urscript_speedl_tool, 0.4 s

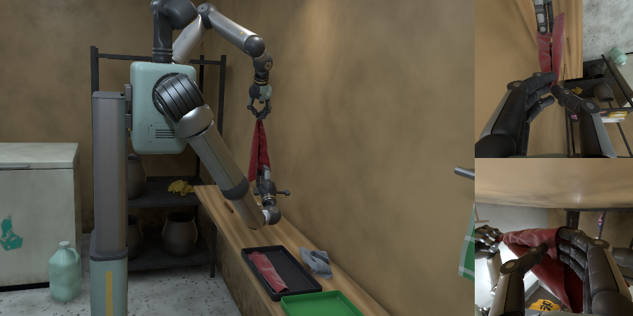R 141 440 1668, -11 -53 84, -6 85 53, 17, tips 0 -18 145, 23 17 147, 0 17 146, -23 16 146. L 100 201 1668, 2 91 42, -100 0 4, 0, tips 0 4 142, 23 -5 145, 0 -11 147, -23 -5 145. Base. Camera 691, 1 23 97, 100 -6 0

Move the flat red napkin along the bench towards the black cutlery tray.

speedl(in_tool([0.000, -0.013, 0.001, 0.00, 0.00, 0.00]), a=5) # right
rq_move(234) # right
set_thumb([0.000, 0.005, 0.000]) # right
set_index([0.000, -0.004, 0.000]) # right
set_middle([0.000, -0.006, 0.000]) # right
set_ring([0.000, -0.004, 0.000]) # right
speedl(in_tool([0.000, 0.000, 0.000, 0.00, 0.00, 0.00]), a=5) # left
rq_move(255) # left
set_thumb([0.000, 0.000, 0.000]) # left
set_index([0.000, 0.000, 0.000]) # left
set_middle([0.000, 0.000, 0.000]) # left
set_ring([0.000, 0.000, 0.000]) # left
set_base([0.000, 0.000, 0.000])
